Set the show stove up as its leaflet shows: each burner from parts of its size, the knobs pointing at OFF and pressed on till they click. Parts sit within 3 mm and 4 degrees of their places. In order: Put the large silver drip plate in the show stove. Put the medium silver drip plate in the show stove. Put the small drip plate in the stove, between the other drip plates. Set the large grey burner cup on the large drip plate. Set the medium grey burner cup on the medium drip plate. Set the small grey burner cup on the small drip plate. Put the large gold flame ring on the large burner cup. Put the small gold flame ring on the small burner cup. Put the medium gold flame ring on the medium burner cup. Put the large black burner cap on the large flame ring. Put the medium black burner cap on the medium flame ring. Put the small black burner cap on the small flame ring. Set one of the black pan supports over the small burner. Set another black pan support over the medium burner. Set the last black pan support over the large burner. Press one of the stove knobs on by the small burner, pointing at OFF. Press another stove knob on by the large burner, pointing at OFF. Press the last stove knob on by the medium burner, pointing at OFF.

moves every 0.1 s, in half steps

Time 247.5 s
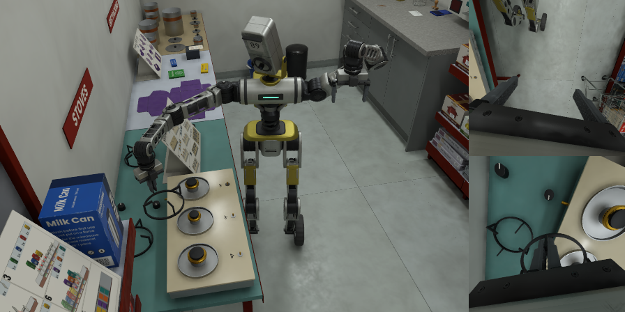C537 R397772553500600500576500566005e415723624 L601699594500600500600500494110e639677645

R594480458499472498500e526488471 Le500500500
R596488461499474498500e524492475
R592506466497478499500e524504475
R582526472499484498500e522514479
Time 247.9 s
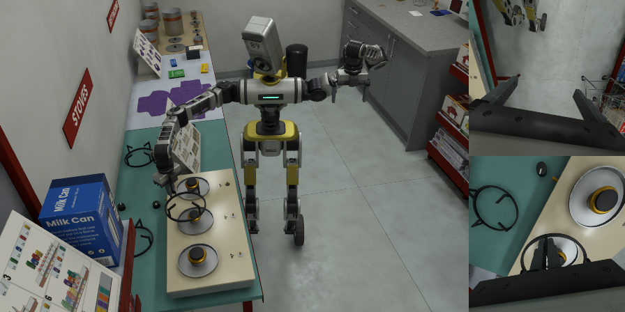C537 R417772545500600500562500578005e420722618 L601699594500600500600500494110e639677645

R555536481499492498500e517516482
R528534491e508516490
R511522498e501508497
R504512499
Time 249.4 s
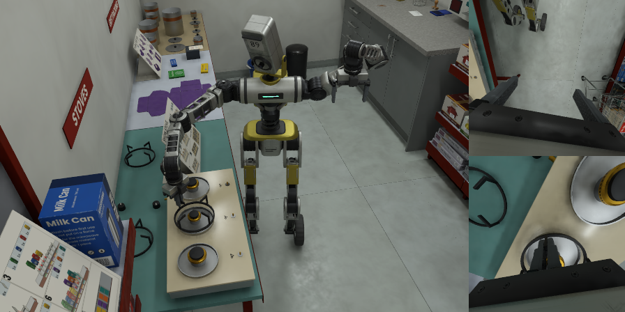C537 R422785543500600500560500580005e423728615 L601699594500600500600500494110e640677645

R500532500
R500526500
R500520500
R500512500
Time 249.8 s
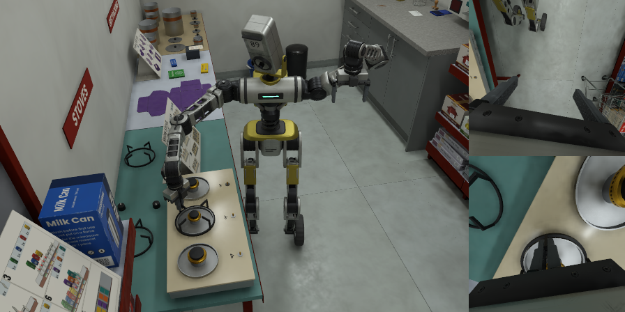C537 R422791543500600500560500580005e424731615 L601699594500600500600500494110e640677645

R502506499
hold
hold
R500502500500500500521
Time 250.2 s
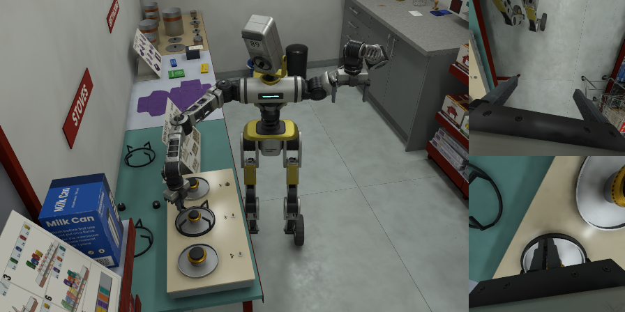C537 R422791543500600500560500580005e424731615 L601699594500600500600500494110e640677645

hold
hold
hold
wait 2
R498476501
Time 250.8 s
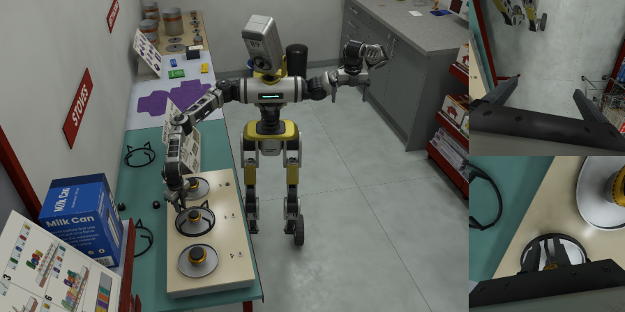C537 R422791543500600500560500580026e424731615 L601699594500600500600500494110e640677645

R494450506
R478432521500502500500
R457428537500508500500
R438438552500522500500
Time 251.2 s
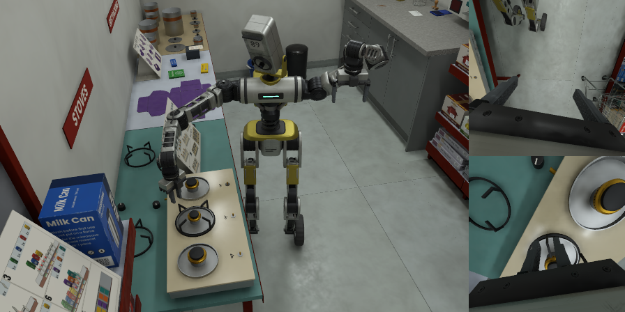C537 R418778547500600499562500579026e418726620 L601699594500600500600500494110e640677645

R428460561502538499500e451478556
R421482569502552499500
R419498570500558500500
R422508570500564500500
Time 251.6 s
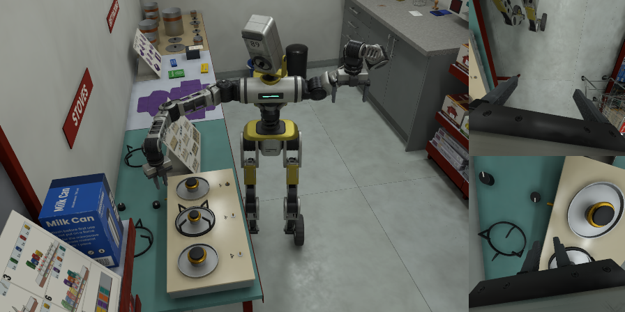C537 R401773562500600499586500552026e408724634 L601699594500600500600500494110e640677645

R424514571502568499500
R429514568502570499500
R436514566500572500500
R442514564500572500500
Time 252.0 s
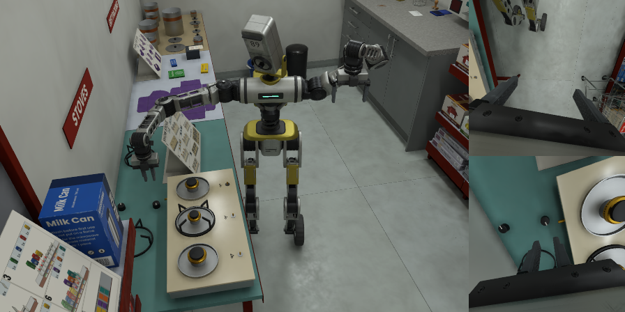C537 R385776577500600499600500501026e402724647 L601699594500600500600500494110e640677645

R444514565502570499500
R449514562502570499500
R453512564501570502500
R457512566501570502500
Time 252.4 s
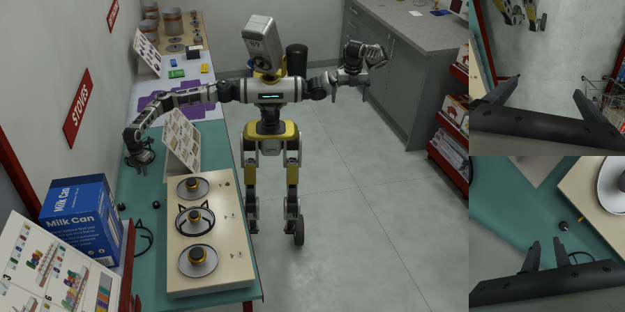C537 R374779591500600500586500449026e399724659 L601699594500600500600500494110e640677645

R460512567500572500500
R464512569500572500500
R465512571500570500500
R468510576500570500500
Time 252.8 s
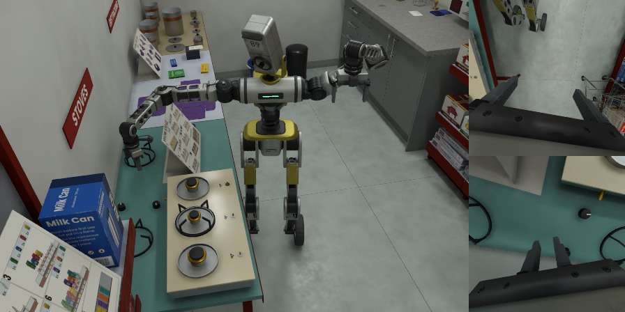C537 R366781606500600500547500412026e397721671 L601699594500600500600500494110e640677645

R473510582500572500500
R479508588500572500500e507486569 Le499500498
R485506594500570500500
R492508601500566500500
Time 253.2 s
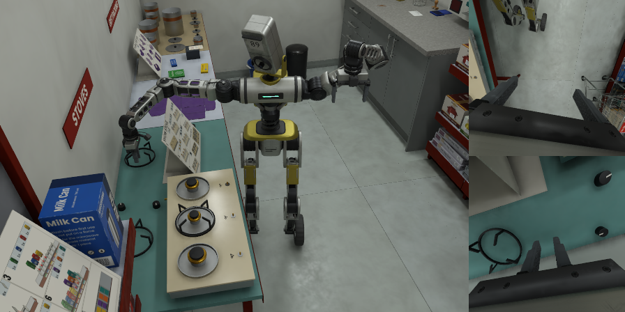C537 R361783623500600500502500400026e399718686 L601699594500600500600500494110e640677645

R496508608502562499500
R501512607502556499500
R506520604500550500500e531484573
R509534597500536500500e529494562
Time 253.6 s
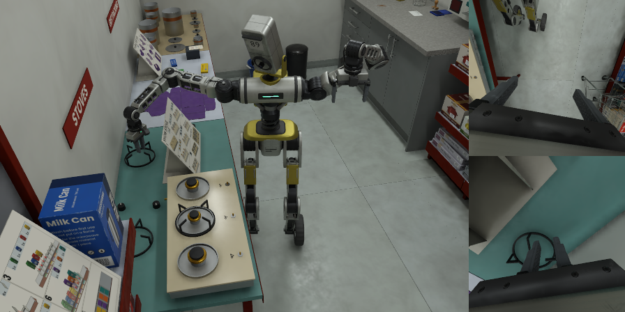C537 R361786649500600500453500412026e405713703 L601699594500600500600500494110e640677645

R508546586499522498500
R505546559500512500500
R502538532500504500500
R502524513
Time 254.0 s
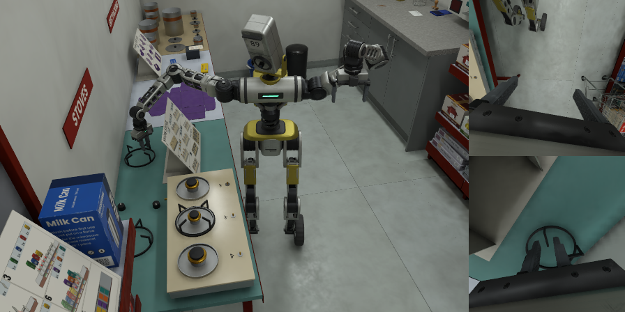C537 R362796662500600500444500417026e409713710 L601699594500600500600500494110e640677645

R501512504
R499504503
hold
hold
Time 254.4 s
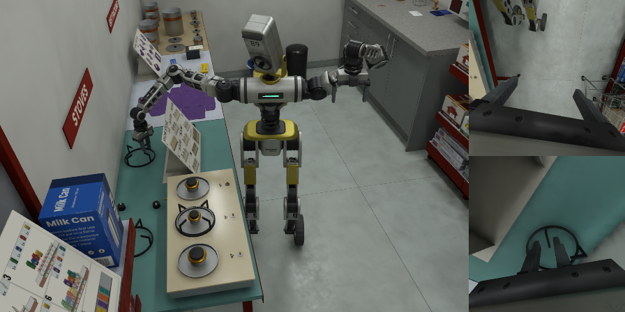C537 R362797663500600500444500417026e409713710 L601699594500600500600500494110e640677645

hold
hold
R502516499e499514498 Le494506499
R502534499
R499544498
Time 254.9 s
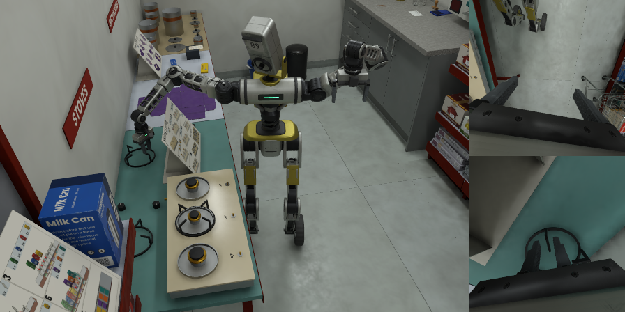C537 R362802663500600500444500417026e408715709 L601699594500600500600500494110e639678645

R499548498
R502544499
R500532500
R500518500
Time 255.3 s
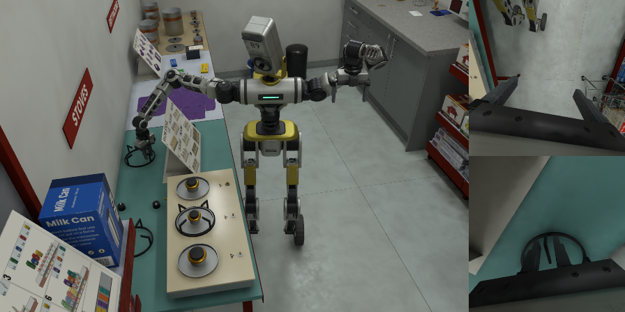C537 R362811663500600500444500417026e406717706 L601699594500600500600500494110e639677645

hold
hold
hold
R500500500500500500474
hold
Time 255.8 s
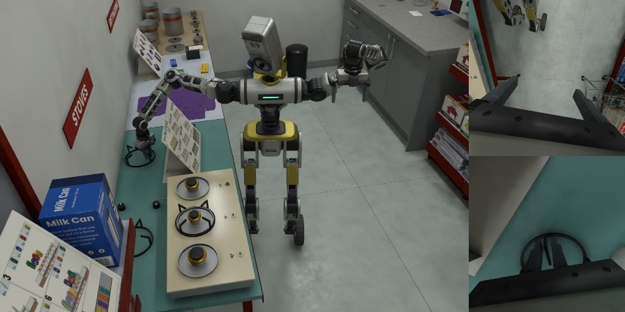C537 R362811663500600500444500417005e406717705 L601699594500600500600500494110e639677645

hold
hold
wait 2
R501476502
R503448501
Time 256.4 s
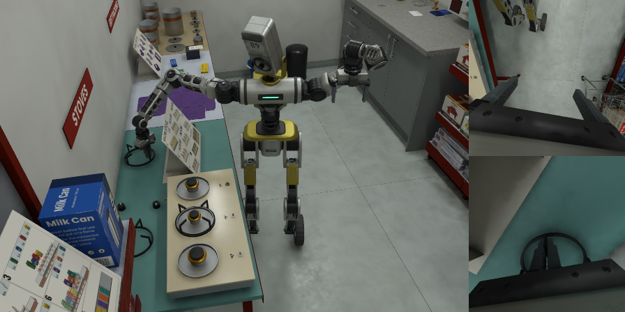C537 R362809663501600500444500417005e406717706 L601699594500600500600500494110e639677645

R509422499
R515406497e524474532
R518400491501498502500e520478527
R521400481501496502500
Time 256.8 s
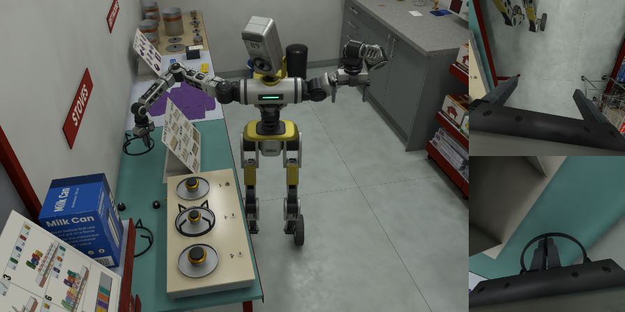C537 R366787661500600500445500417005e411712713 L601699594500600500600500494110e639677645

R523404466500492500500
R524410453500488500500
R523422437500484500500
R522434424500482500500
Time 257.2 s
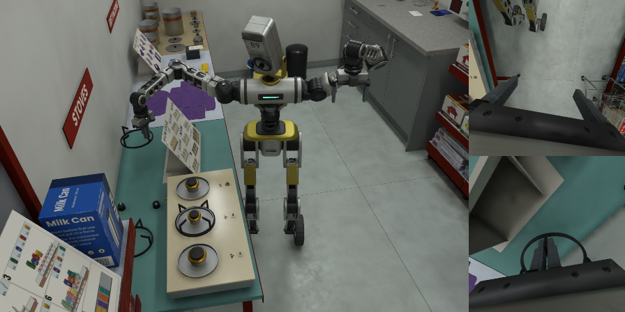C537 R371769650500600500453500412005e411708711 L601699594500600500600500494110e639677645

R523452411500476500500
R523468404500472500500
R525482400500466500500e463528429
R527494399501460502500
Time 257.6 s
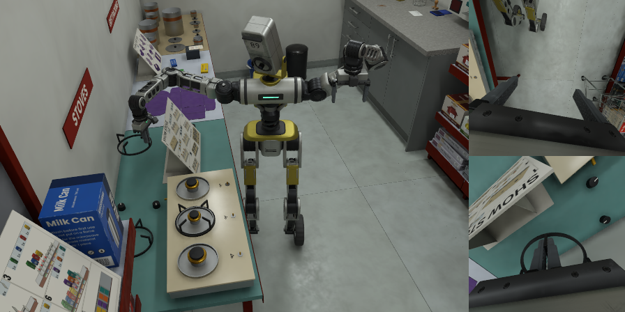C537 R376763629501600500475500403005e403711698 L601699594500600500600500494110e639677645

R533504400499452503500
R538512404498446501500
R546510410500438500500
R558506417501434502500
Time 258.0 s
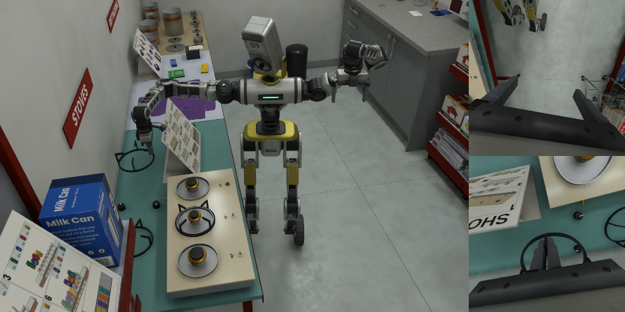C537 R385765608501600501519501402005e398717680 L601699594500600500600500494110e639677645

R573498429499434503500
R583492441498438501500
R592490459498448501500
R600494473498456501500
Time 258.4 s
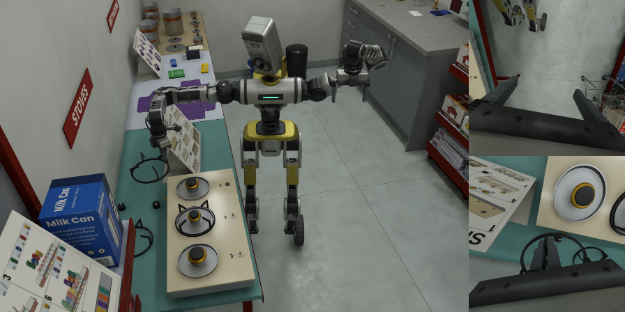C537 R405764597500600500559501419005e398723668 L601699594500600500600500494110e639677645

R603500483498464501500
R604506492500470500500
R603516500500476500500
R600524504499480498500
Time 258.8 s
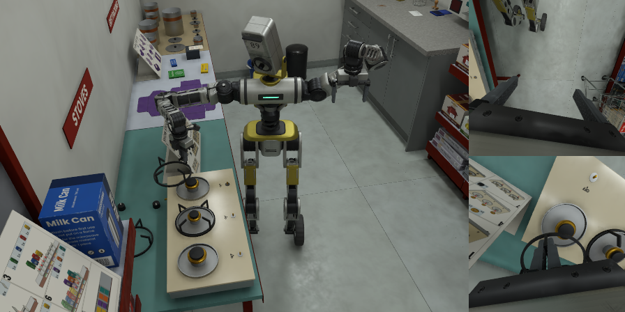C537 R427766595499600500575501434005e398726660 L601699594500600500600500494110e639677645

R594536508499484498500
R581546514500488500500
R554546513e502508489
R527538509
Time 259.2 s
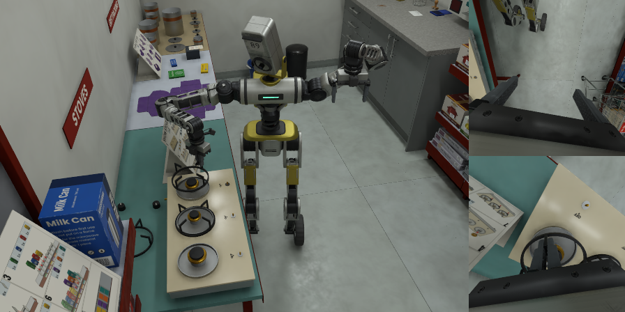C537 R442776598500600501580501440005e400730655 L601699594500600500600500494110e639677645

R510522505
R502510503
hold
hold
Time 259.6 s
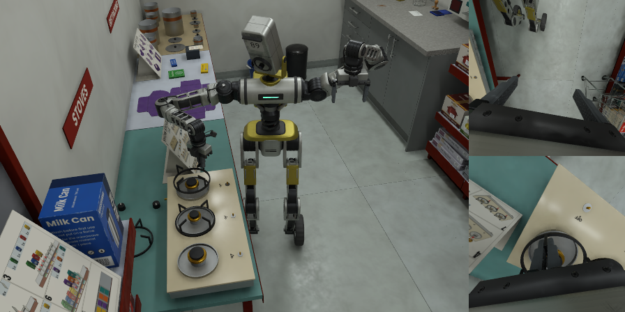C537 R443778598500600501580500439005e400730655 L601699594500600500600500494110e639677645

R500498500498498501500
hold
hold
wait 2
R499514498
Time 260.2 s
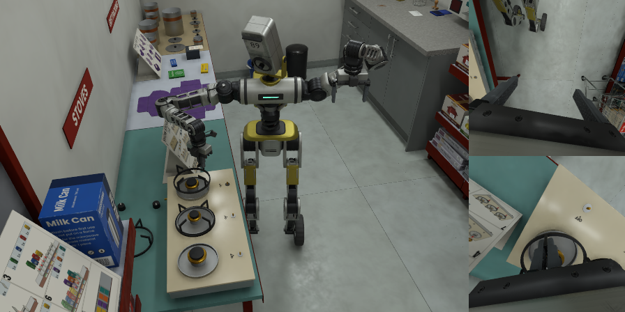C537 R443778598500600501580500440005e400730655 L601699594500600500600500494110e639677645

R498528497
R498534497498502501500
R498534497
R499532498
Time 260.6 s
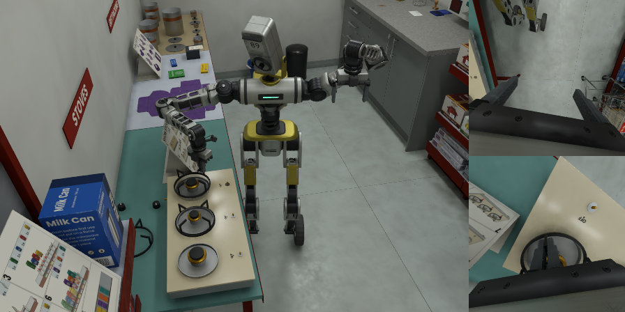C537 R443785598500600500580500440005e400731655 L601699594500600500600500494110e639677645

R500526500
R500520500
R500514500
hold
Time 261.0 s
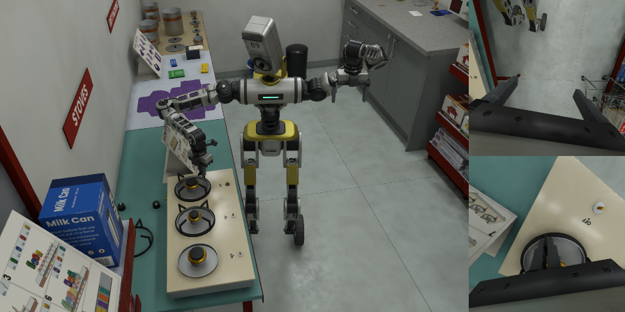C537 R442791597500600500580500439005e400733655 L601699594500600500600500494110e639677645

hold
R500500500
hold
R500500500502500499521
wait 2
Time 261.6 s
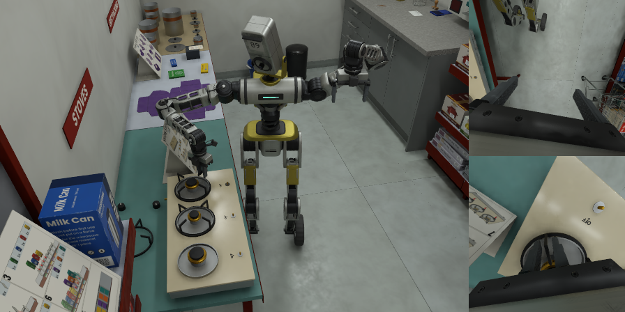C537 R442791597500600500580500439026e400733655 L601699594500600500600500494110e639677645

hold
hold
hold
R500476500
R498450497
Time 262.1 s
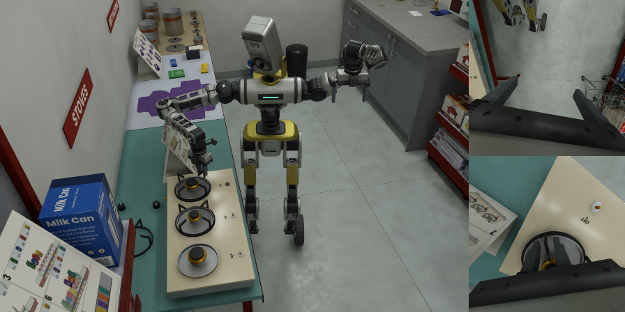C537 R442787597500600500580500439026e400732655 L601699594500600500600500494110e639677645

R487426492
R472414487500498500500
R445422486
R421440485500496500500
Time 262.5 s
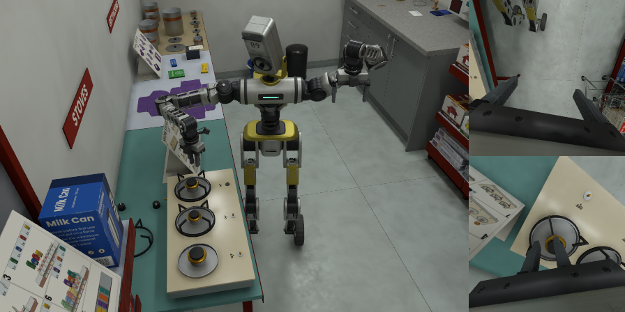C537 R434770594500600500580500440026e399728656 L601699594500600500600500494110e639677645

R405460490500494500500
R396476498501492502500
R394490510500492500500
R395502518500492500500
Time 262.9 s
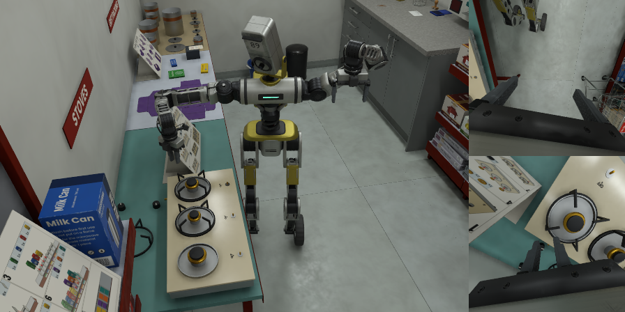C537 R411766595501600500584499445026e398725663 L601699594500600500600500494110e639677645

R398512523501492502500
R406518528499494503500
R424516526
R445512519
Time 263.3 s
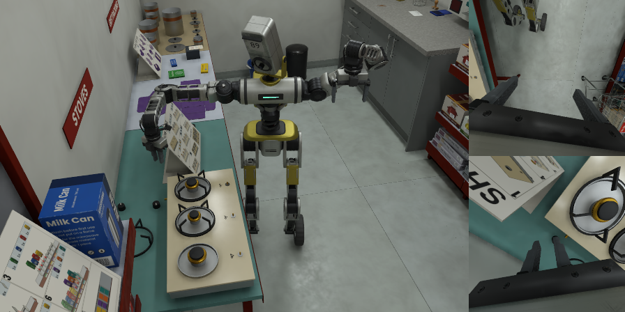C537 R392769600500600500586500448026e398721672 L601699594500600500600500494110e639677645

R472508509
hold
R500500500
hold
B501500500
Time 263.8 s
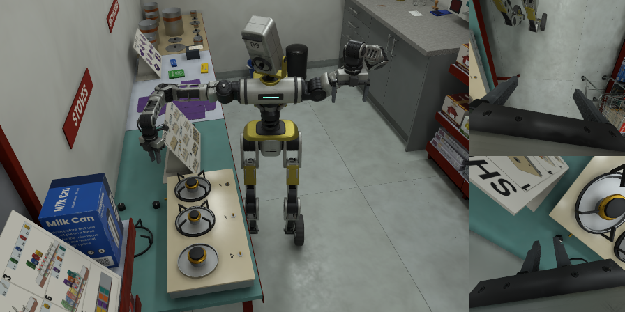C537 R390770601500600500585500448026e398720673 L601699594500600500600500494110e639677645

B508500505
B521500513
B536501522
B549501529
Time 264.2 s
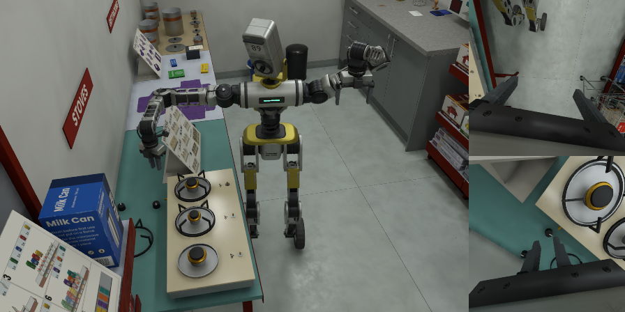C537 R394770584500600499588500452026e398720660 L605699587500600500600500499110e640677641

L502502496 B556502534
R501500497 B558502535
B555502533
B548501529
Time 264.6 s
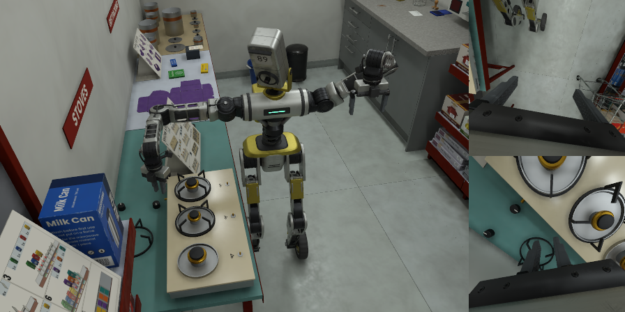C537 R405770545500600500592500462026e400721621 L614699570500600500600500509110e644677628

B537501523
B523500515
R498498505 L499498503
L497498503
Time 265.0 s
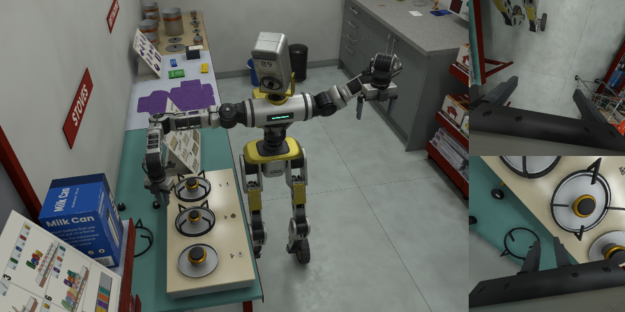C537 R409770532500600500594500465026e403721604 L618699564500600500599500513110e646677622

hold
hold
hold
hold
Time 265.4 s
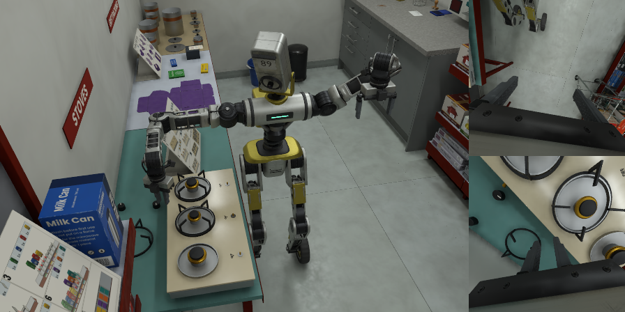C537 R409770533500600500594500465026e403720605 L617699565500600500599500513110e645677623

hold
R484502513
R465508525
R446514537500498500500
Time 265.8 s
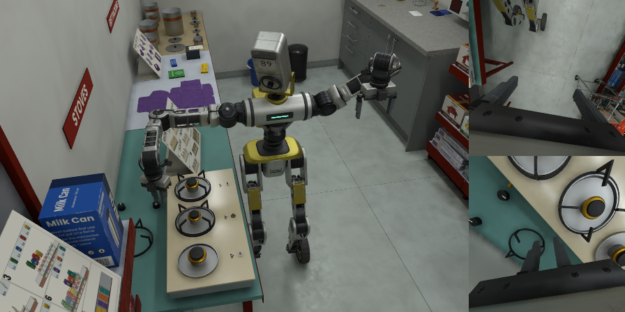C537 R404771537500600500594500465026e402719608 L617699565500600500599500513110e645677623

R433520543500496500500
R425530539500494500500
R422542532500492500500
R423552519500492500500
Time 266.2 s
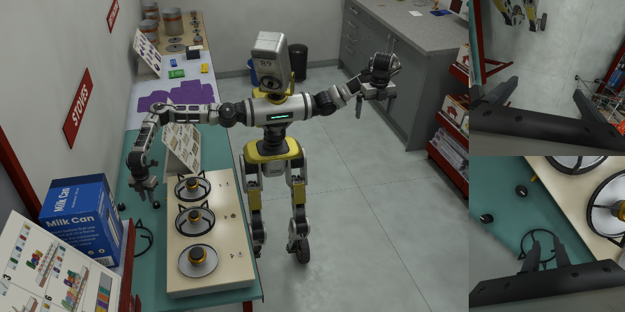C537 R387779544500600500595500470026e402715614 L617699565500600500599500513110e645677623

R426558504500494500500
R439566493500496500500
R453568487501496502500
R473556487
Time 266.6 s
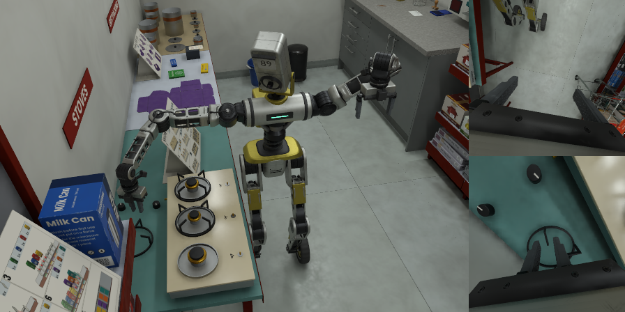C537 R375793543500600500596500473026e402719608 L617699565500600500599500513110e645677623

R488540492
R496524495
R499512498
R500504500
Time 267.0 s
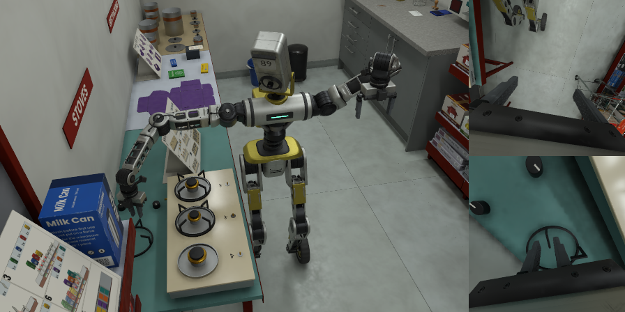C537 R374797542500600500596500473026e403722605 L617699565500600500599500513110e645677623

hold
hold
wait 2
R500516500
R501534502499500498500
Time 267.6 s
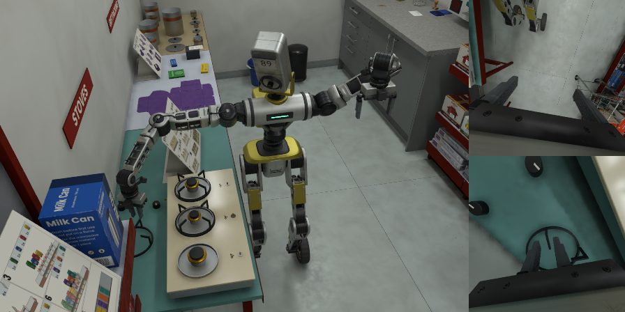C537 R374798542500600500596501473026e403722605 L617699565500600500599500513110e645677623

R503546501
R502548499
R500544500
R500532500
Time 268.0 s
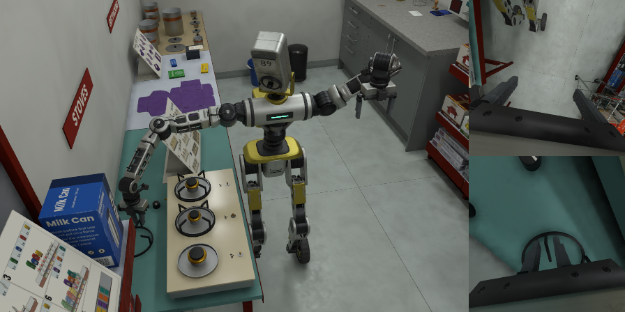C537 R374809542501600500596499473026e403725602 L617699565500600500599500513110e645677623

R500518500
hold
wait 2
R500500500500500500474
hold
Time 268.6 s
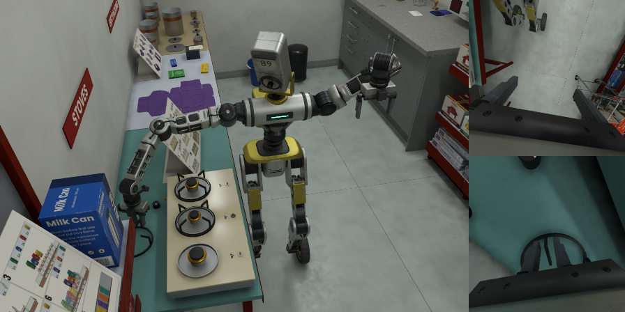C537 R374811542500600500596500473026e404726601 L617699565500600500599500513110e645677623

hold
hold
hold
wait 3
R502478499
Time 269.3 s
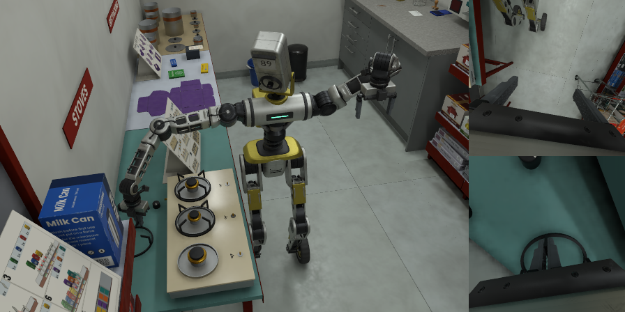C537 R374811542500600500596500473005e404726601 L617699565500600500599500513110e645677623

R504454494
R514434477498498501500
R529426460498494501500
R537430442498486501500
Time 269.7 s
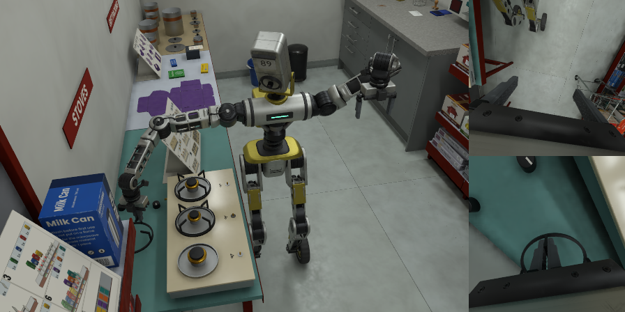C537 R377800539500600500597500475005e403724602 L617699565500600500599500513110e645677623

R537438428498476501500
R538444424500466500500
R545446425500460500500
R553448429498456501500
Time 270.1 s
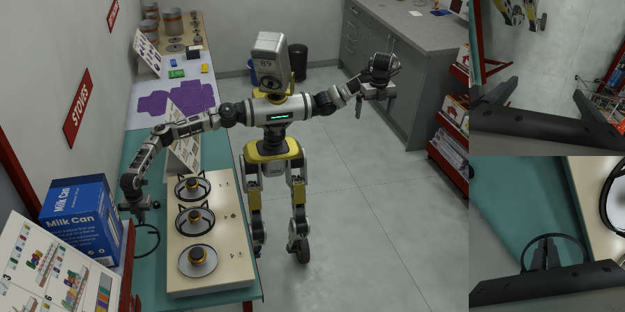C537 R385787524500600501600500495005e407729591 L617699565500600500599500513110e645677623

R557448433496452502500e522498448
R563448437497448499500
R567450442497444499500
R573458446498442501500
